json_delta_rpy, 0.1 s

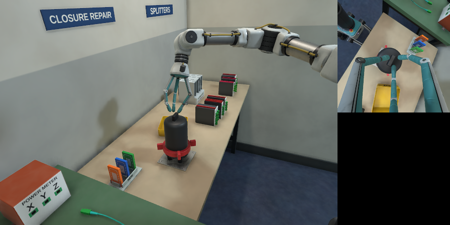R 638 -202 269, 0 44 -90, 100 -1 0, 29, tips 0 -21 199, 18 10 199, -18 11 200. Base. Camera 298 510 669, 41 -79 -46, -90 -43 -6

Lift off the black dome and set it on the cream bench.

{"arm": {"position": {"x": 0.3, "y": -0.2, "z": -5.6}, "grip": 0.15, "thumb": {"thumb_x": 0.0, "thumb_y": 1.7, "thumb_z": 0.1}, "index": {"index_x": -2.0, "index_y": -1.1, "index_z": 0.1}, "middle": {"middle_x": 3.1, "middle_y": -2.1, "middle_z": 0.1}}}
